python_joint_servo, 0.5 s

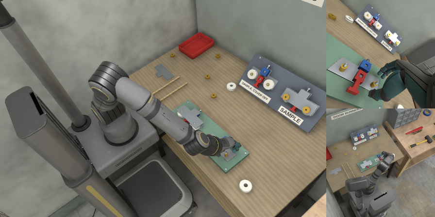R joints 87 25 22 116 57 28 -102, 316 -345 45, 6 2 -100, 96 -26 6, 43, tips 13 12 104, 19 67 106, 3 67 105. Torso joints 543. Base. Camera -17 -661 891, 25 59 -77, 80 -57 -17
arm.servo_j([1.518, 0.431, 0.379, 2.032, 1.003, 0.497, -1.783])
arm.gripper.move(0.043)
arm.move_thumb(0.013, 0.012, 0.104)
arm.move_index(0.019, 0.067, 0.106)
arm.move_middle(0.003, 0.067, 0.105)
torso.move(0.543)
base.move(0.000, 0.000, 0.000)

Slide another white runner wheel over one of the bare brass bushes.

arm.servo_j([1.465, 0.578, 0.239, 1.613, 0.690, 0.825, -1.614])
arm.gripper.move(0.065)
arm.move_thumb(0.013, 0.001, 0.104)
arm.move_index(0.018, 0.078, 0.105)
arm.move_middle(0.003, 0.078, 0.106)
